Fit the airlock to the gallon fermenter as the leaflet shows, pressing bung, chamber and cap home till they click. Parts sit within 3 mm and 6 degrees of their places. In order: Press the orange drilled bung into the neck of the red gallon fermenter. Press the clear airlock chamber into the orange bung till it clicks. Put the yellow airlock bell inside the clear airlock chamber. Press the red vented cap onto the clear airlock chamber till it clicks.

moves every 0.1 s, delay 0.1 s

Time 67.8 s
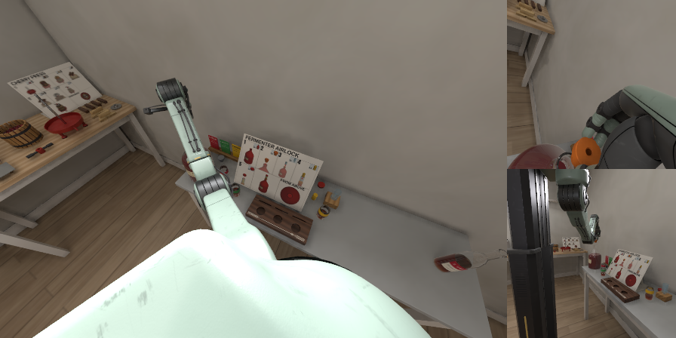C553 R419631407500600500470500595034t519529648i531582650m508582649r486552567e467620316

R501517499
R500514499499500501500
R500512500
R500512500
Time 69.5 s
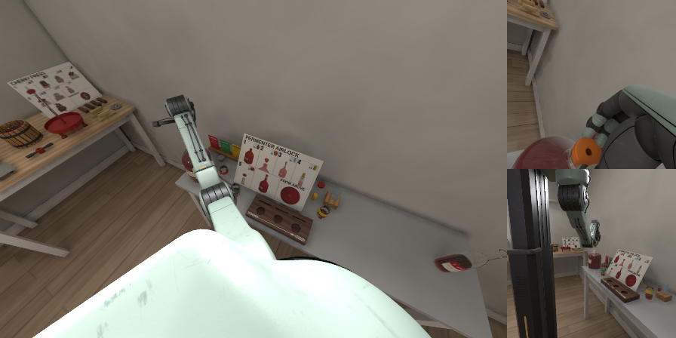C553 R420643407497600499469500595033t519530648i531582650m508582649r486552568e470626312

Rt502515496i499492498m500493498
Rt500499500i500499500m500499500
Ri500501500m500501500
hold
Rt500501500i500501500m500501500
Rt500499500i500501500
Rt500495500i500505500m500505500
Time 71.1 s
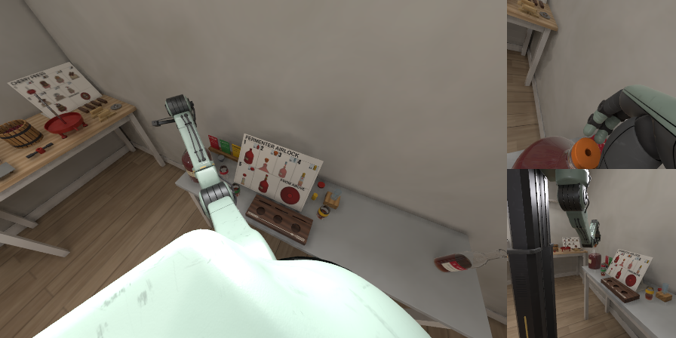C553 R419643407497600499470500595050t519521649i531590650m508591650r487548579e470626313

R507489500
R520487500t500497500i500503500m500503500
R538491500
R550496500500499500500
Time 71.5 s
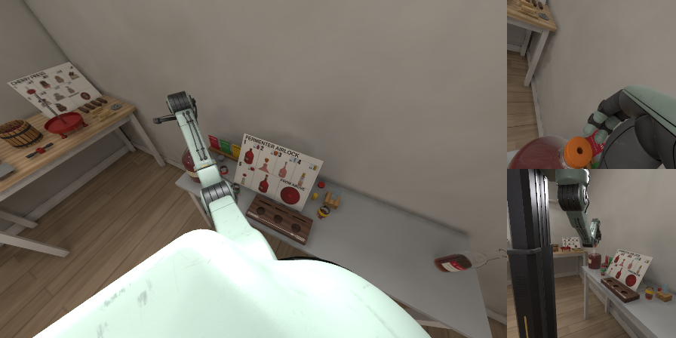C553 R424639407497600499470500595051t519521649i531591650m508591650r487548579e472626314

R555496500
R555496499
R555496498500500499500
R555497498
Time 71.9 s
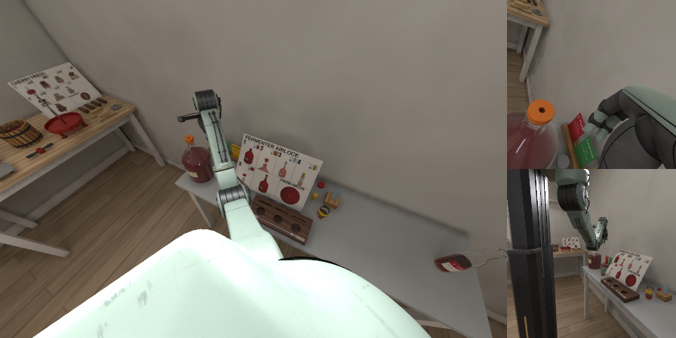C553 R446637407497600500469499595055t519519649i531593650m508593650r487548579e484632314

R555497497
R555497497
R555496497499499499500
R555497495
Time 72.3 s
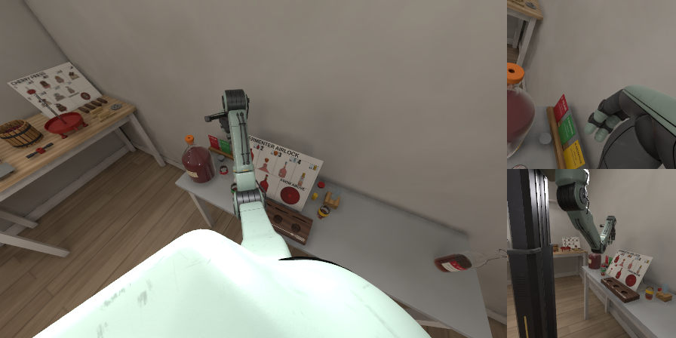C553 R471636406498600500469499595055t519519649i531593650m508594650r487548579e496635314

R555497495
R554497494
R554497493500500499500
R554498492
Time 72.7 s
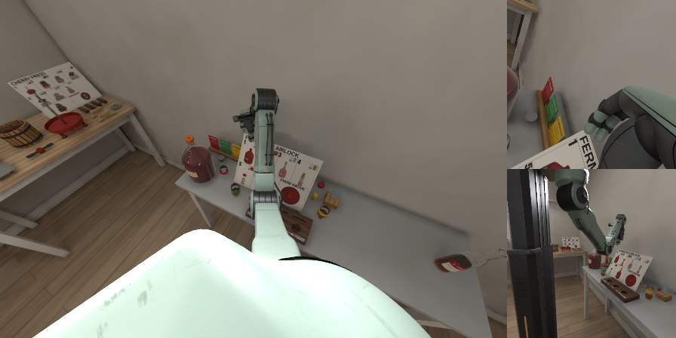C553 R495635404498600500468500595055t519519649i531593650m508594650r487548579e510636314

R554498492
R555499491
R555499490
R554499489500499499500
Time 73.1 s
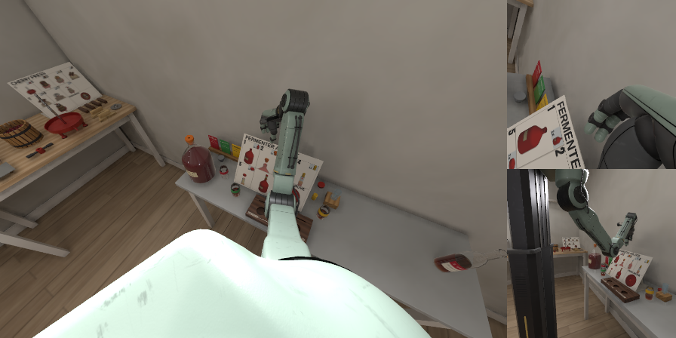C553 R519634400499600500468499595055t519519649i531593650m508594650r487548579e523637312

R553500488
R552501486
R553501485
R553502484
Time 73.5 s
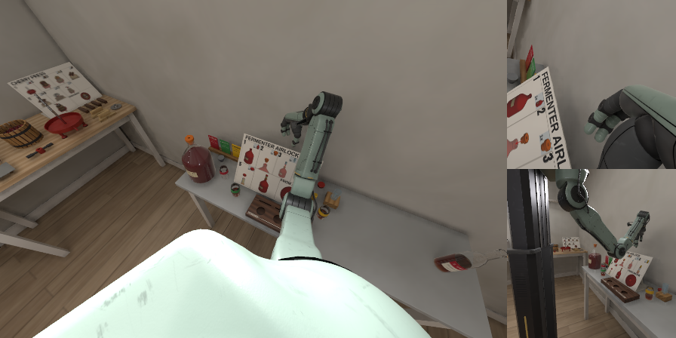C553 R543634395500600500467499594055t519519649i531593650m508594650r487548579e536636309

R552504483
R551506481
R550507479
R549510477
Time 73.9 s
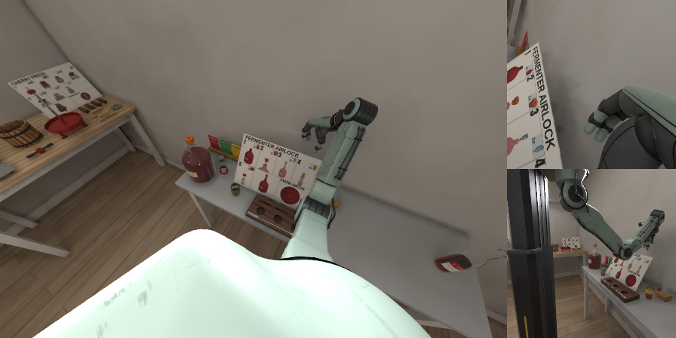C553 R566636387500600500467499594055t519519649i531593650m508594650r487548579e548635304

R547512476
R545516475
R543521473
R539527472
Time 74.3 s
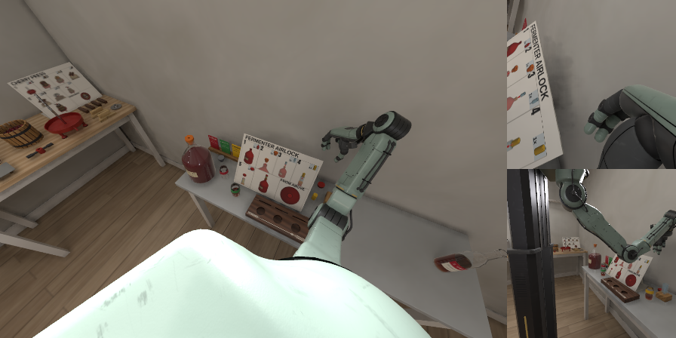C553 R587641377500600500467499594055t519519649i531593650m508594650r487548579e558635297

R534532473
R528537475
R521544477
R514547482
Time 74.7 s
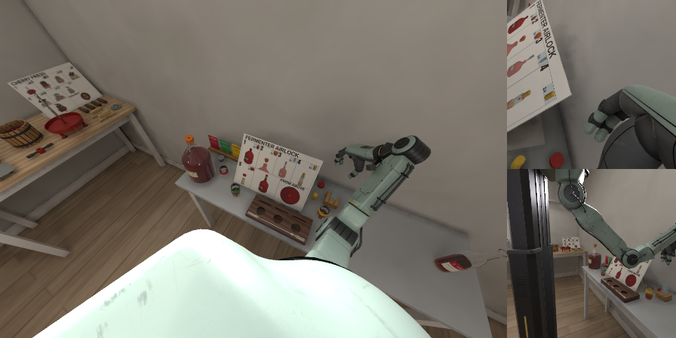C553 R602655365499600500467499594055t519519649i531593650m508594650r487548579e562640287

R508549488
R504543493
R502531496
R501518498
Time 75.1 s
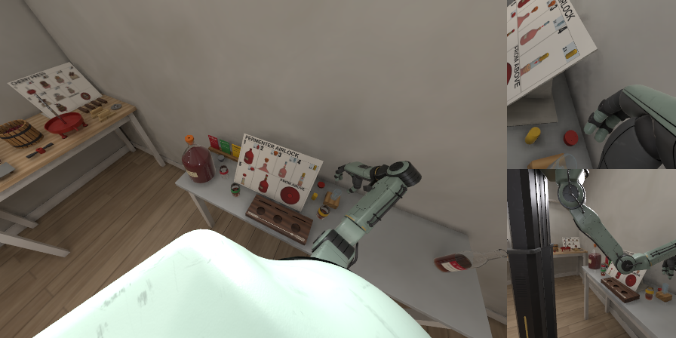C553 R606676359499600500467500594055t519519649i531593650m508594650r487548579e559646280

R500508499
hold
hold
hold
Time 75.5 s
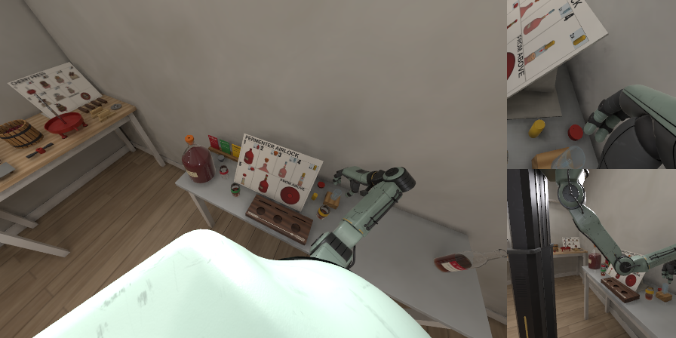C553 R607680359500600500467500594055t519519649i531593650m508594650r487548579e558647279

hold
R498507500
R497515500t500502500i500499500m500498500
R497519500t501505500i499498500
R499519500t500502500
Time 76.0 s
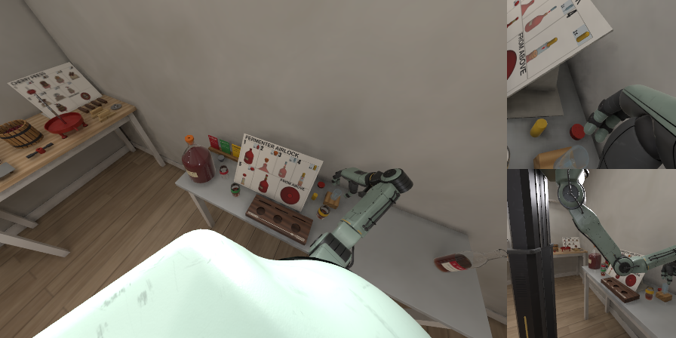C553 R606684359500600500467500594055t519519649i531593650m508593650r487548579e557648279

R500518500t500503500m500498500
R500516500t500499500i500499500m500499500
R500509499
Rt500499500
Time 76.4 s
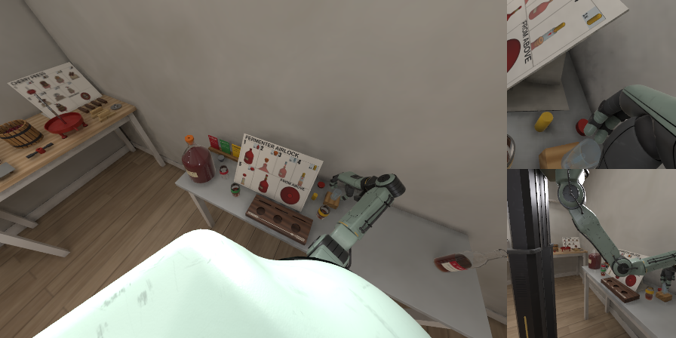C553 R606692359500600500467500594049t519522649i530591650m508591650r487548579e556649278

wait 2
Rt500502500i500499500m500498500
Rt500505500i500495500m500495500
Rt500508500i500492500m500492500
Rt500510500i500490500m500490500
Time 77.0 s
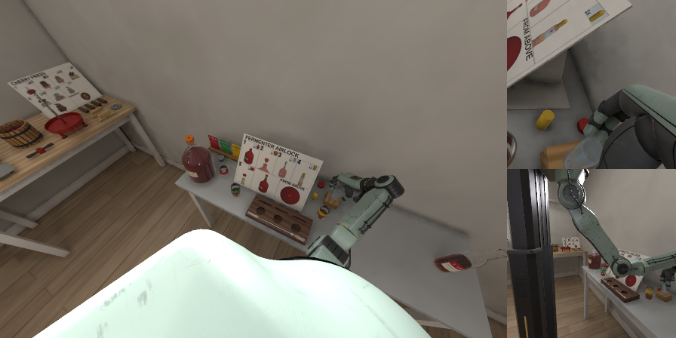C553 R606692359500600500467500594046t519523649i530589650m508588650r487548579e556650277

Rt500511500i500490500m500489500
Rt500509500i500495500m500495500
Rt500504499m500498499
Rt502516495i499493498m500492496r500500498
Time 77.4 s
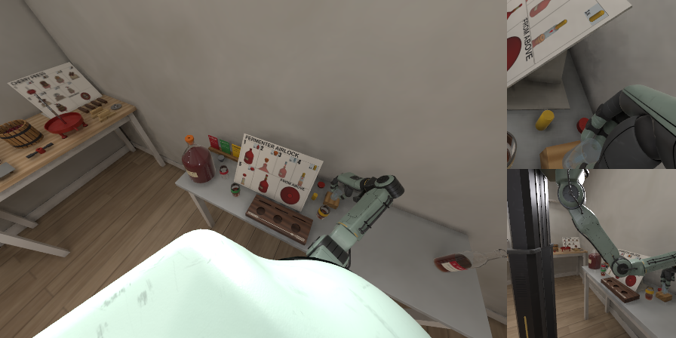C553 R606692359500600500467500594029t519531650i531579650m508579651r487548579e556650277

Rt503527491i498487496m499486494r500500496
Rt503530489i498485495m499485494
R500498500t503531490i498483495m499483494r500500496
R500489500r500500497
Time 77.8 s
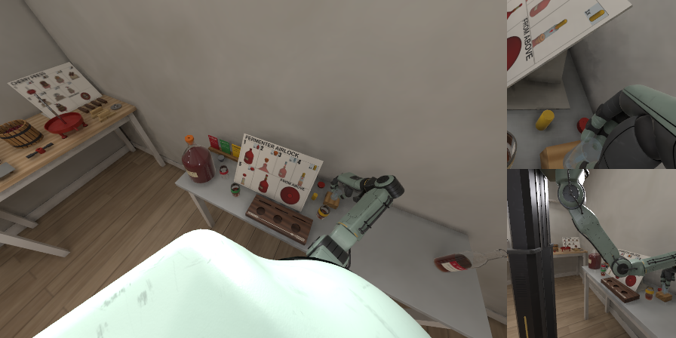C553 R606692359500600500467500594026t520534648i531579650m508579650r487548576e556650277

R499477500r500500497
R496464497t503531489r500501497
R491458493
R480460486t503530489m500486494r500501497
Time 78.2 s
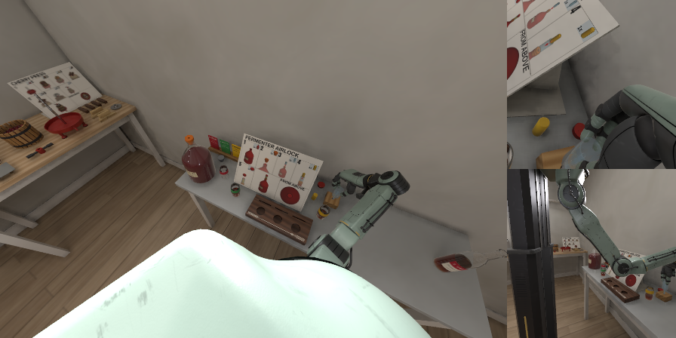C553 R605683358500600500467500594025t520533649i532578650m507577650r487549572e556649278

R468465480
R459471481r500501498
R454476485499500501500
R450481492t502529490r500502499
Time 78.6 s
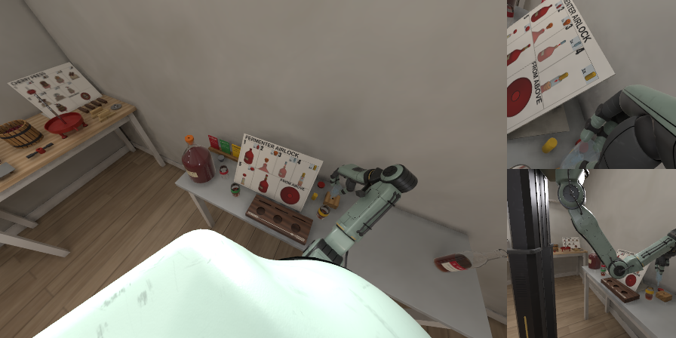C553 R593667351501600501467499595025t520534648i532578650m507577650r487550569e551653275

R448485499
R446489505499500501500
R446492509
R447494513
